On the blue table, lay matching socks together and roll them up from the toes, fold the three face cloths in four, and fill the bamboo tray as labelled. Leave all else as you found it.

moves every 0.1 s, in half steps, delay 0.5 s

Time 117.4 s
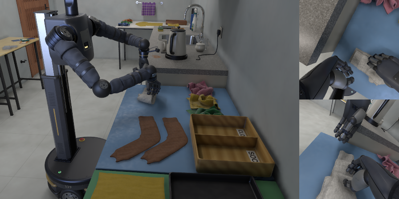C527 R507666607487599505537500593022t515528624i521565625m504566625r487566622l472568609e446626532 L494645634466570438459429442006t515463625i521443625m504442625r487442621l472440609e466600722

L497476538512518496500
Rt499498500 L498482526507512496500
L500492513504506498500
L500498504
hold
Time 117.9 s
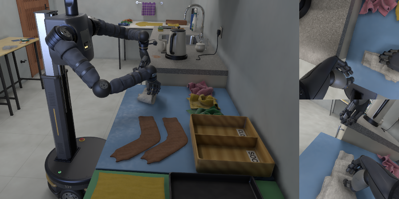C527 R507666607487599505537500593022t515528624i521565625m504566625r487566622l472568609e446626532 L493636649458580457443440444006t515463625i521443625m504442625r487442621l472440609e463592728

hold
R500502500492498502500
R500504500484496504500t500502501i500497500m500497500r500497500l500497500
R500504500487496502500t500503500i500498500m500499500r500494500l500494500
R498502496494496501500t500502500i500497500m500497500r500497500l500496500
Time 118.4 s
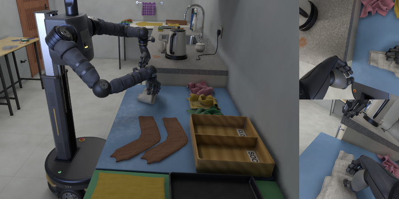C527 R507666607487599505537500593022t515528624i521565625m504566625r487566622l472568609e446626532 L492634653457582462439442446006t515463625i521443625m504442625r487442621l472440609e462590730

R495502496497496499500t500503500i500499500m500499500r500495500l500495500
R497500495t500507498i500497499m500498499
R496500493497498499500t500503500i500495500m500495500
R497502495t500503500r500495500l500495500
R497502495498498501500r500495500l500494500
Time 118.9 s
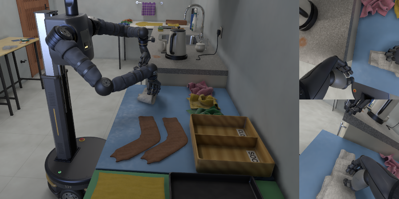C527 R507667607486599496534509594017t515531624i521562625m504563625r487561622l472563609e449624534 L492634653457582462439442446006t515463625i521443625m504442625r487442621l472440609e462590730

R497500495498498501500t500502501i500495500m500495500r500495500l500494500
R498500496497498499500t499502501i500495500m500495500r500494500l501494500
R499502498t499503501i500495500m500495500r500495500l501494500
R499502498500500500500t499504500i500494500m500495500r500494500
Rt500506500i500494499m500495500
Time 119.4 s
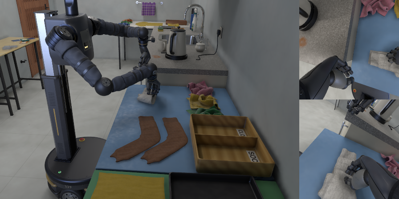C527 R506667605486599494532510594006t516537624i521557625m504558625r487554622l472556610e449624533 L492634653457582462439442446006t515463625i521443625m504442625r487442621l472440609e462590730

Rt500507499i500493498m500494499
Rt500505499i499496499m500498499
Rt501512496i499492497m500496498
R500500500494498501500t501518493i498488496m500495497
R501498502487496502500t502522492i499487495m500494497
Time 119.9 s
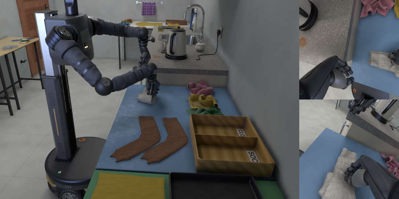C527 R506667605487599493532511594000t515539626i522553626m504552626r487547622l473549610e449624533 L492634653457582462439442446006t515463625i521443625m504442625r487442621l472440609e462590730

R502494504479494502500t502521492
R500492504472492503500m501494497
R500490504471490504500
R499492503468490503500
R500496500468492503500
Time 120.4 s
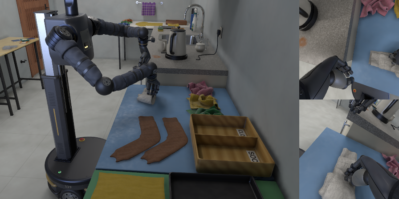C527 R506666605486598488530516594000t514540625i521552626m504551626r487547622l473549610e451622534 L492634653457582462439442445006t515463625i521443625m504442625r487442621l472440609e462590730

R500498500469492505500
R500498500469492505500
R499498498468492503500
R498500496468494503500
R498500496469494505500e516474541
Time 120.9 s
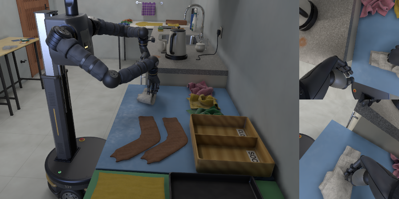C527 R506664604485590460522543588000t514541625i523551626m504552626r487547622l473549610e459615543 L492634653457582462439442445006t515463625i521443625m504442625r487442621l472440609e462590730

R498500496474494502500
R498502496480496501500e510480524
R499502498489498501500
hold
hold
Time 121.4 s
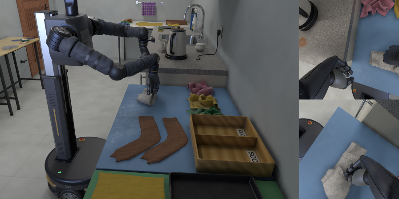C527 R506663602486572432514570571000t514542625i523551626m504552626r487547622l473549610e464609554 L492634653457582462439442445006t515463625i521443625m504442625r487442621l472440609e462590730

hold
R499500494
R499500489500498500500e504492487
R498500483e506488481
R498500479498498501500e502490479
R495502478498496501500e501494479
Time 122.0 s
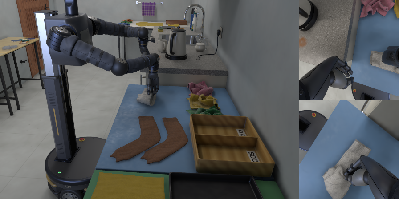C527 R506664602486567427512574566000t514542625i523551626m504552626r487547622l473549610e466606558 L492634653457582462439442446006t515463625i521443625m504442625r487442621l472440609e462590730

R497502477
R497500477498498501500
R497500477498496501500
R497502477
R495502478498498501500
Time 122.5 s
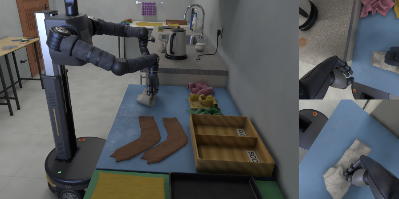C527 R505664598487566426511575565000t514542625i523551626m504552626r487547622l473549610e466604553 L492634653457582462439442446006t515463625i521443625m504442625r487442621l472440609e462590730

R495500478498496501500
R498500479
R499502480500498500500
R498502487
R499500494
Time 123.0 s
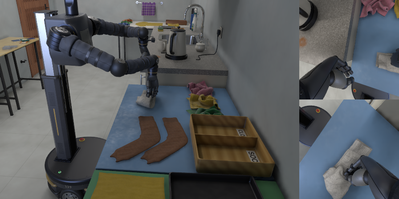C527 R505664591490565425509576565000t514542625i523551626m504552626r487547622l473549610e466604548 L492634653457582462439442446006t515463625i521443625m504442625r487442621l472440609e462590730

hold
hold
L507506492498498501500
L514514484495494503500
L521522476491488505500
